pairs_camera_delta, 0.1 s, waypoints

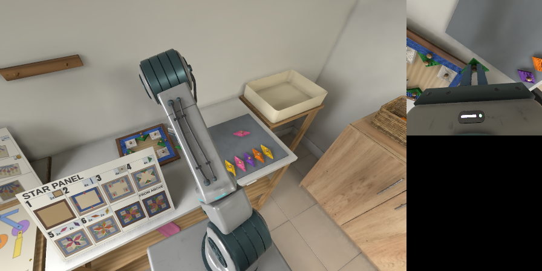R -101 45 924, 0 66 76, 92 30 -26, 11. Base. Camera 798, 0 -66 -75

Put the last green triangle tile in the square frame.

position x=-43 y=+8 z=-7 rotation rx=-0.4 ry=-9.3 rz=-10.6 grip=-11 | base forward=+0 left=+0 turn_left=+0.0
